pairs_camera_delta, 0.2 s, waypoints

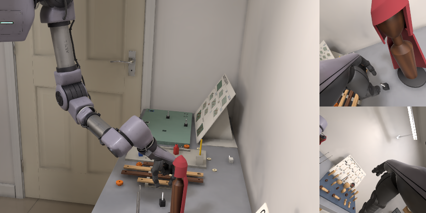R -449 78 781, 46 85 -24, 78 -52 -34, 96, tips 15 -12 123, 26 105 124, 5 106 125, -16 106 122, -40 102 103. L 13 249 1176, -6 95 32, -87 11 -48, 17, tips 15 -24 125, 22 -68 125, 5 -44 74, -11 -40 66, -27 -38 59. Base. Camera 690, 6 -95 -31

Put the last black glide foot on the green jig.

R: position x=+0 y=+0 z=+1 rotation rx=+0.1 ry=-0.1 rz=-0.1 index index_x=+0 index_y=+0 index_z=+0 middle middle_x=+0 middle_y=+0 middle_z=+0 ring ring_x=+0 ring_y=+0 ring_z=+0 | L: position x=+0 y=+14 z=+3 rotation rx=-0.5 ry=+0.0 rz=-0.2 grip=+1 thumb thumb_x=+0 thumb_y=+0 thumb_z=+0 index index_x=+0 index_y=-1 index_z=+0 middle middle_x=+0 middle_y=+0 middle_z=+0 ring ring_x=+0 ring_y=+0 ring_z=+0 little little_x=+0 little_y=-1 little_z=+0 | base forward=+0 left=+0 turn_left=+0.0
